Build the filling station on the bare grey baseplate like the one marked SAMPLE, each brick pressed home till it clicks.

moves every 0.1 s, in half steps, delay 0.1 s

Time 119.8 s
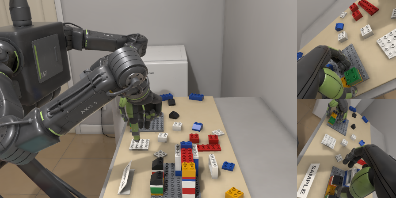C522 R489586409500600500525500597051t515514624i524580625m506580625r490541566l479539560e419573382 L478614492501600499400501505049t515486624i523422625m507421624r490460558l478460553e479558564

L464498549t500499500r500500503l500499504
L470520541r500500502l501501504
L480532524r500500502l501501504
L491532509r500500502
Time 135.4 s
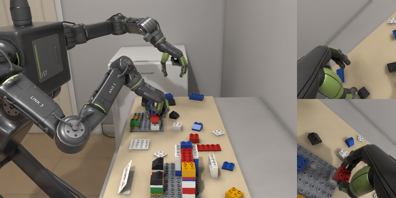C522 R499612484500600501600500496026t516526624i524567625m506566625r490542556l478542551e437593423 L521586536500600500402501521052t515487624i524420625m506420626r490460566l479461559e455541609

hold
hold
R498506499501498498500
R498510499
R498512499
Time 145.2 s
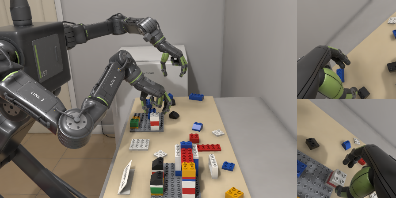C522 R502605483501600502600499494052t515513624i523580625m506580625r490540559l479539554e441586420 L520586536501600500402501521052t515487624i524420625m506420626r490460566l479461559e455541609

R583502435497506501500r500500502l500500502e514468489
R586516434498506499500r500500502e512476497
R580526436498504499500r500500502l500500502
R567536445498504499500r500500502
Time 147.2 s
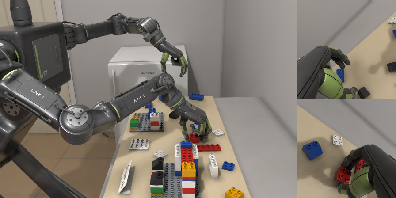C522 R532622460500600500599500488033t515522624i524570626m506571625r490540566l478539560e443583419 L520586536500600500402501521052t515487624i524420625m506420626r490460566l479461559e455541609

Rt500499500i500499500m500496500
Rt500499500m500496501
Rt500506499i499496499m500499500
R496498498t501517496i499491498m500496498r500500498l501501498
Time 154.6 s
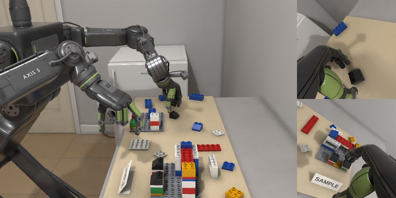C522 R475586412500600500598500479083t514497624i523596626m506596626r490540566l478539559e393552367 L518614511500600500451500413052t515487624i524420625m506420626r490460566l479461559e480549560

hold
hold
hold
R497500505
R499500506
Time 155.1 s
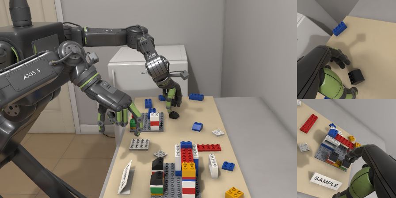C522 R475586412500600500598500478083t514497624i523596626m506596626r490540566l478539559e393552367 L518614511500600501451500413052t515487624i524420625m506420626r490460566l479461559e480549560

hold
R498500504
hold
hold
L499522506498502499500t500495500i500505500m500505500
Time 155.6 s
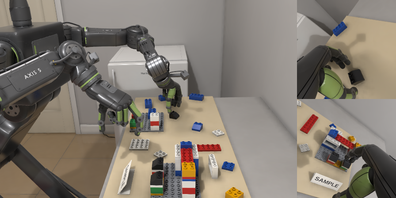C522 R475586412500600500598500478083t514497624i523596626m506596626r490540566l478539559e394553367 L518614511500600501451500413052t515487624i524420625m506420626r490460566l479461559e480549560

L500542509498504499500
L498542508i500505500m500505500
L497528505t500496500i500505500m500506500
L497514503t500497500i500505500m500505500
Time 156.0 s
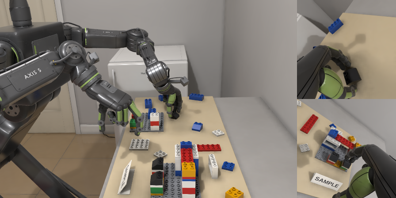C522 R475586413500600500598500478083t514497624i523596626m506596626r490540566l478539559e394553367 L518621512500600500449500414042t515482624i524425625m506425626r490460566l479461559e480552561

Lt500496500i500505500m500506500
Lt500496500i500505500m500506500
Lt500496500i500505500m500506500
Lt500496500i500505500m500506500
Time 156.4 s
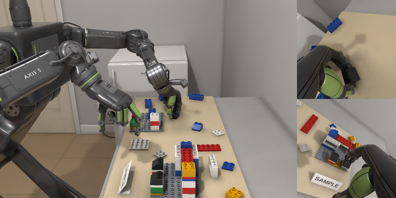C522 R475586412500600500598500478083t514497624i523596626m506596626r490540566l478539559e394553367 L518622512500600500449500414031t515478624i524431625m506432626r490460566l479461559e480553561

Lt500501500i500505500m500501500
Lt500496499i499502499m500503498
Lt501486497i499506498m500507497r500499498l500500498
L497500501t502475494i498509497m500511496r500500497
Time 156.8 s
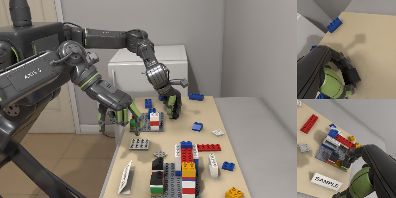C522 R475586412500600500598500478083t514497624i523596626m506596626r490540566l478539559e394553367 L518622512500600500449500414029t515478624i524434625m506435625r490460566l479461559e480553561

L497488501t503473492i498511496m499512495l501500497
L496472498500502500500i498512496m499513495r500500497
L493456486500514500500i499513496r500500497l501499497
L489448466500528500500e504466482
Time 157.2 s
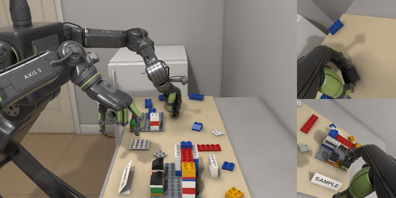C522 R475586412500600500598500478083t514497624i523596626m506596626r490540566l478539559e394553367 L518618511500600500447500415026t515475624i523434625m506435625r490460563l479461556e480552561

L485454442500546500500t502475492r500500497l500500498
L480466420500560500500l500500498
L478480413500568500500
L478488413500570500500r500499497l500499498
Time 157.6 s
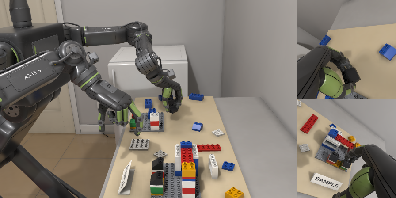C522 R475586412500600500598500478083t514497624i523596626m506596626r490540566l478539559e394553367 L515609497500600500420500440026t515476624i524434625m506435625r490460559l479460553e481545558

L478494413499568502500e501496463
L478498413499568502500e501498465
L478500413498568499500e500502467
L478504415498568499500r500499499l500499499e499508469
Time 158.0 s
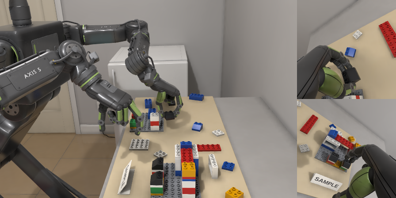C522 R476586412500600500598500478083t514497624i523596626m506596626r490540566l478539559e394552367 L511607478499600501401500487026t515475624i524434625m506435625r490459557l479459552e481542551

L478504413500570500500e499512464
L478506413500570500500e498516462
L478508413497568501500r499498499e498518462
L477514417497566501500e496520456
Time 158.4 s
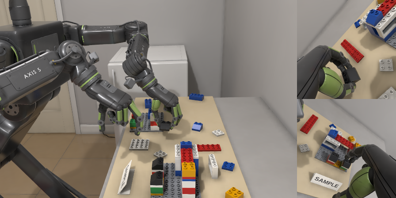C522 R475586412500600500598500478083t514497624i523596626m506596626r490540566l478539559e394552367 L507608458500600501408499538026t515475624i524434625m506435625r490458556l478458551e481542545

L481514425497560501500
L484516440498550499500
L488520459498534499500
L491522476499520502500
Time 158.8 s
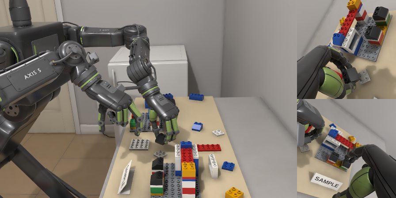C522 R475586412500600500598500478083t514497624i523596626m506596626r490540566l478539559e394552367 L503611442500600501431499572026t515475624i524434625m506435625r490457556l478458551e480545537

L493514490499510502500
L496506500
hold
hold
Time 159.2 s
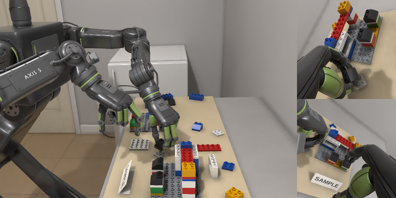C522 R475586412500600500598500478083t514497624i523596626m506596626r490540566l478539559e394552367 L503613440500600501436499577026t515475624i524434625m506435625r490457556l478458551e479548535

L495510506498500499500
L494518508498502499500
L493524510501504498500
L491522509
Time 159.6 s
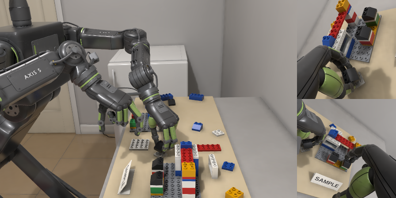C522 R475586412500600500598500478083t514497624i523596626m506596626r490540566l478539559e394552367 L502616441500600500437500577026t515475624i524434625m506435625r490457556l478458551e479549535

L493520506
L496516505
hold
hold
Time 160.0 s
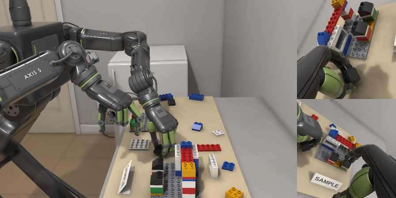C522 R475586412500600500598500478083t514497624i523596626m506596626r490540566l478539559e394552367 L502619441501600501437500578026t515476624i524435625m506435625r490457556l478458551e479551536

L497504503
hold
Lt503470490i498514496m500515494
L497508503t503467488i497516495m499516493
L497512503
L497516503t503466487m499516493
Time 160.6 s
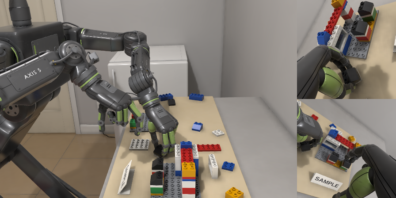C522 R475586412500600500598500478083t514497624i523596626m506596626r490540566l478539559e394552367 L502620441501600501437500578025t515476624i524435625m507435625r490457556l478458551e479552536

L498520504
L498524504
L497524505e496512489
L496524505
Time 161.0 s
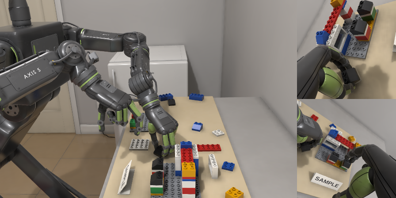C522 R475586413500600500598500478083t514497624i523596626m506596626r490540566l478539559e394552367 L502621441501600500437500578025t514476624i523436625m507436625r490457556l478458551e479553535

hold
hold
L497508505t504468489m499515494
L496492509502502501500t504470490i499514495m499514494
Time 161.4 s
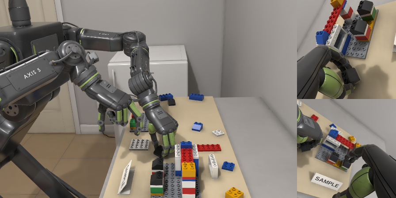C522 R475586413500600500598500478083t514497624i523596626m506596626r490540566l478539559e394553367 L502621441501600500437500578025t514476624i523436625m507436625r490457556l478458551e479552535

L491466520500506500500t503471491i499513496m499514494
L485438537498512499500t503472491
L473432569498522499500
Re515506505 L463444600500534500500t503473492m499513495e507464600
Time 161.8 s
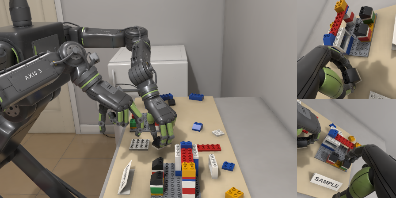C522 R476586412500600500598500478083t514497624i523596626m506596626r490540566l478539559e394553367 L500612446501600500442500582025t514476624i524435625m506435625r490457556l478458551e480547540

L460460616500540500500i498512496e497472616
L458472619500542500500e487482619
L457484623502542501500
L457490623502542501500
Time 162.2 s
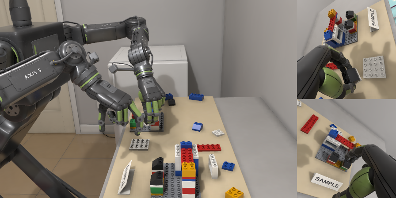C522 R475586413500600500598500478083t514497624i523596626m506596626r490540566l478539559e394553367 L492604470502600500468501595026t514476624i523435625m506435625r490457556l478458551e479540566

L457496623502544501500
L456504620502544501500
L460514605501536503500
L469524587499530502500e462524559
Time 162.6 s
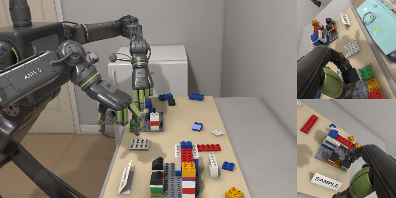C522 R475586413500600500598500478083t514497624i523596626m506596626r490540566l478539559e394553367 L483603496502600500498500600026t514476624i523435625m506435625r490457556l478458551e470541592

L481534555500520500500
L491536524502508501500
L495526506
hold
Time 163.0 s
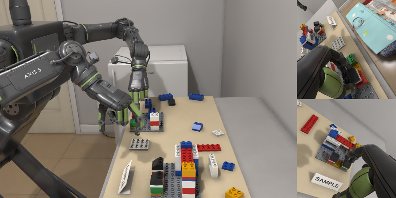C522 R475586413500600500598500478083t514497624i523596626m506596626r490540566l478539559e394552367 L480609505501600499510501600026t514476624i523435625m506435625r490457556l478458551e463545602

hold
hold
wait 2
L498500504
hold
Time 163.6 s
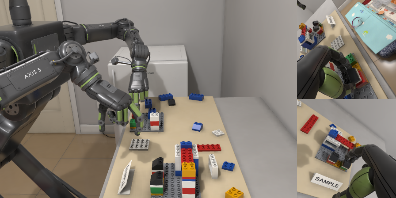C522 R475586413500600500598500478083t514497624i523596626m506596626r490540566l478539559e394552367 L480609505501600499510501600026t514476624i523435625m506435625r490457556l478458551e463545601

hold
L497502501
Lt502474492
hold
L495504502
L493508501501498503500
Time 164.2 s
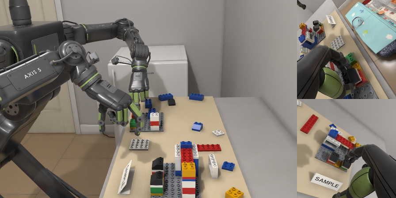C522 R475586413500600500598500478083t514497624i523596626m506596626r490540566l478539559e394552367 L480609506501600499510501600026t514476624i523435625m506435625r490457556l478458551e463545602

L493510501500498504500
L495510502
L497508501
L497506501
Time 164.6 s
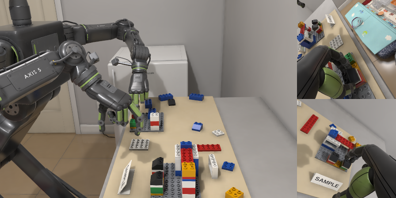C522 R475586413500600500598500478083t514497624i523596626m506596626r490540566l478539559e394552367 L480611506499600499509501600026t514476624i523435625m506435625r490457556l478458551e463546602

hold
hold
L497510501t504468489i498515495m500516493
L497518501t504467488i498516495m499517492
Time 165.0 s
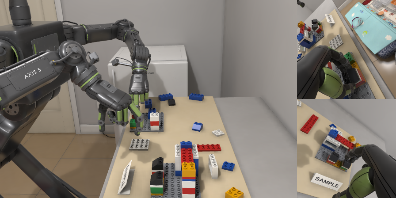C522 R475586413500600500598500478083t514497624i523596626m506596626r490540566l478539559e394552367 L480611506499600499509501600026t514476624i523435625m506435625r490457556l478458551e463546601

L496522500
L496524500t503466488
L497524503
L498522504502500501500
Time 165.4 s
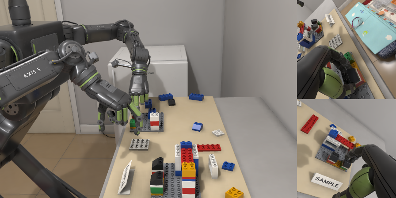C522 R475586413500600500598500478083t514497624i523596626m506596626r490540566l478539559e394552367 L480613506500600499509501600025t514477624i523436625m505437624r490457556l478458551e463547601

hold
hold
L497514503t503473492i499511497m500512496
L497506503t501491498i500504499m500504499
L497504503t500501500i500499500m500499500
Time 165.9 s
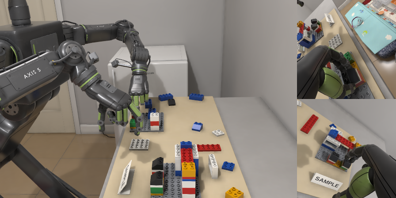C522 R475586413500600500598500478083t514497624i523596626m506596626r490540566l478539559e394552367 L480612506500600500509501600025t514477624i523436625m505436624r490457556l478458551e463547601

L497500503t500503500i500497500m500497500
L498486504t500505500i500495500m500495500
L499468511t500515500i500482500m500483500r500502504l500501504
L506460536500496500500t501525500i500471500m500472500r500501503l500501503
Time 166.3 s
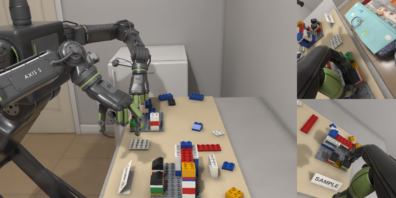C522 R476586412500600500598500478083t514497624i523596626m506596626r490540566l478539559e394552367 L480611506499600500509500600032t514480624i524433625m506433625r490457556l478458551e463546601

L515464564500494500500t501520500m500475500r500502507l501502506e470488537
L523482588500492500500t501511500r500501504l501501503e458496544
L528502601501492498500r500500504l500500503e452506546
L528516606500490500500r500500502l500500502e451512539
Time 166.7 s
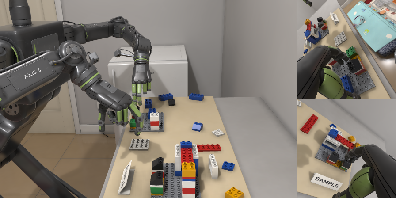C522 R475586413500600500598500478083t514497624i523596626m506596626r490540566l478539559e394552367 L483604518499600500505500600082t515503624i524405625m506406625r490459562l478460556e454544610

L527522600500490500500m501499500r500500502e460510530
L524528586500492500500r500500502
L519532568503494499500r500500502l501500501
L511532543
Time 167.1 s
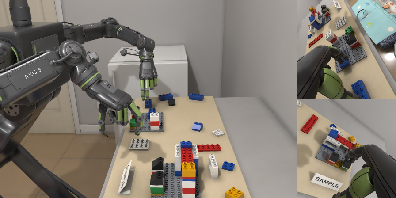C522 R475586413500600500598500478083t514497624i523596626m506596626r490540566l478539559e394553367 L490608539500600499498501600083t515503625i524404625m506404625r490459564l478461558e441546620

L505528522r500501501l501500501
L500518509500500500500
hold
hold
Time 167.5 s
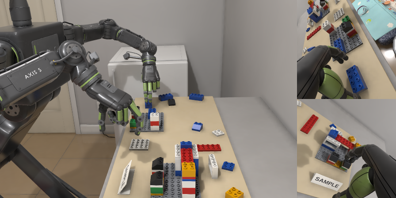C522 R476586413500600500598500478083t514497624i523596626m506596626r490540566l478539559e394553367 L492614545500600500496500600084t515503625i524404625m507404625r490460566l479461559e439547621

hold
hold
L496518500t500496500i500506500m500505500
L496536500
L497536501t500496500i500506500m500505500
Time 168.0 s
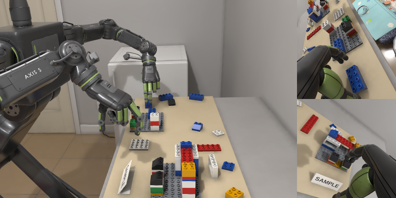C522 R475586413500600500598500478083t514497624i523596626m506596626r490540566l478539559e394553367 L492615545500600500496500600082t515502625i524405625m507405625r490460566l479461559e439547621

L497522501t500496500i500506500m500505500
L497510501t500496500i500506500m500505500
Lt500496500i500506500m500505500
Lt500496500i500506500m500505500
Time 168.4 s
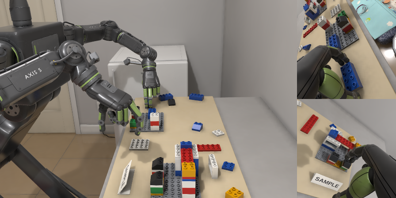C522 R476586413500600500598500478083t514497624i523596626m506596626r490540566l478539559e394553367 L492620545500600500496500600069t515497625i524414625m507412625r490460566l479461559e440549620

Lt500496500i500506500m500505500
Lt500496500i500505500m500505500
Lt500501500i500500501m500505500
Li500499500m500501500
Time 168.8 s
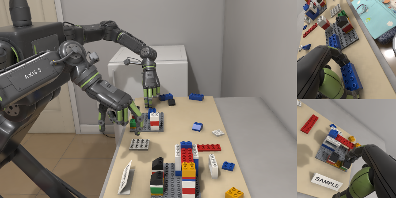C522 R475586413500600500598500478083t514497624i523596626m506596626r490540566l478539559e394553367 L492620545500600500496500600061t515494625i524418625m507417625r490460566l479461559e440549620

Lt500490500i499505500m500503500r500500499l500500499
L496500498t501478499i499510499m500507499r500500497l500500497
L498492495t501471496i499514498m499512497
L502480486t501473497r500500497
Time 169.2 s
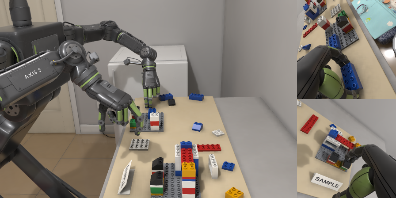C522 R475586413500600500598500478083t514497624i523596626m506596626r490540566l478539559e394553367 L492620545500600500496500600059t515492625i524419626m507418625r490460564l479461558e440549620

L510472469500502500500t501473496i499515498m499514497r500500497l501499498
L516468450500504500500l501499498
L524468429500506500500t502473496r500500497l501499498e575492447
L529470414500506500500r500499497l500500498
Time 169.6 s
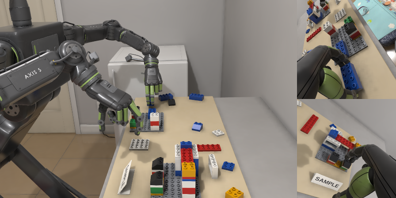C522 R475586413500600500598500478083t514497624i523596626m506596626r490540566l478539559e394553367 L495614537500600500498500600058t515492625i524419625m506419625r490460561l479460555e445548618

L533476405500506500500
L532486407500506500500r500499497l500500498
L524506423
L516526446498504499500
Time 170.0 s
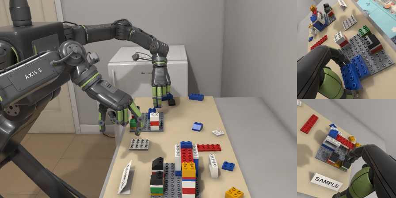C522 R476586413500600500598500478083t514497624i523596626m506596626r490540566l478539559e394553367 L503610518499600500503500600058t515492624i524419625m506419625r490459558l479460553e460546605

L506534472r500499499l500499499e531520457
L500532491e520514472
L497520501
Lr500499499
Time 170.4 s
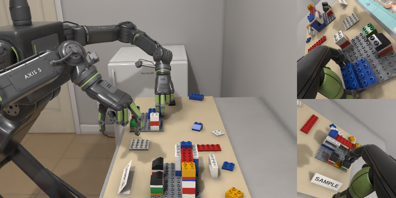C522 R475586413500600500598500478083t514497624i523596626m506596626r490540566l478539559e394553367 L504617512499600500504500600058t515492624i524419625m506419625r490458557l478459551e466548598

hold
hold
L495504502501500498500
L490506502
L492508503
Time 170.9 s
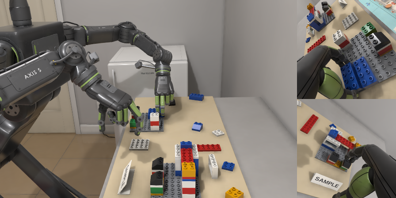C522 R475586413500600500598500478083t514497624i523596626m506596626r490540566l478539559e394553367 L504617512500600499504501600058t515492624i524419625m506419625r490457556l478459551e466549598

L495508502
L497506501
hold
hold
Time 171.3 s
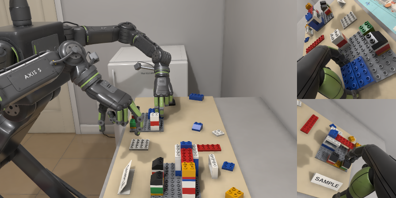C522 R475586413500600500598500478083t514497624i523596626m506596626r490540566l478539559e394553367 L504618512500600500504500600058t515492624i524420625m506419625r490457556l478459551e466549598

L497508501t502466494i499518497m500516496
L497514501t502464493
L497518501502500501500i498518497m500516496
L497524503
L497528503
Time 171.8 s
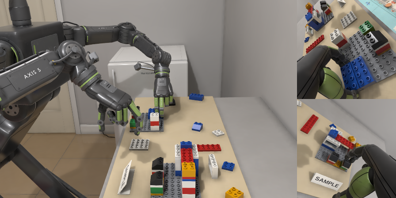C522 R475586413500600500598500478083t514497624i523596626m506596626r490540566l478539559e394553367 L504618512500600500504500600057t515493624i524420625m507420625r490457556l478459551e466549597

L497532503
L496532505
hold
L496526505
